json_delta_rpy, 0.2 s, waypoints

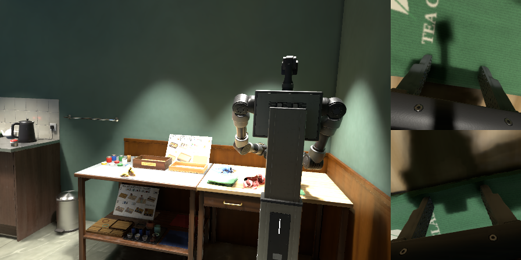R 502 -130 819, -1 7 -100, -100 -7 0, 68. L 492 11 822, 3 -31 -95, -100 -7 0, 68. Base. Camera -1613 79 1423, 96 27 -12, 27 -96 3

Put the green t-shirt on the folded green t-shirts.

{"right": {"position": {"x": 0.1, "y": 0.0, "z": -3.1}}, "left": {"position": {"x": -0.3, "y": -0.1, "z": -3.0}}, "base": {"forward": 0.2, "left": 0.0, "turn_left": 0.0}}
